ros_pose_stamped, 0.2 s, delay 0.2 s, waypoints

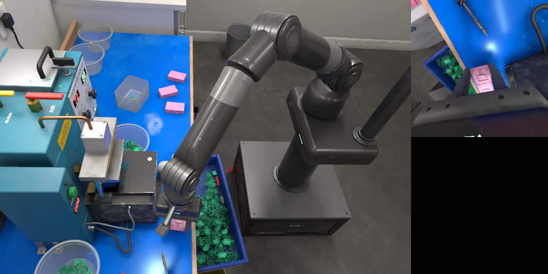R 591 473 46, 2 12 -99, 99 -16 0, 44. Camera 591 801 856, -9 -62 -78, -100 4 8
pose: {position: {x: 0.5910, y: 0.4725, z: 0.0462}, orientation: {x: -0.760, y: -0.646, z: -0.047, w: 0.041}}
gripper: {position: 0.0441}

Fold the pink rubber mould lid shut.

pose: {position: {x: 0.5850, y: 0.4650, z: 0.0565}, orientation: {x: -0.742, y: -0.653, z: -0.112, w: 0.103}}
gripper: {position: 0.0421}
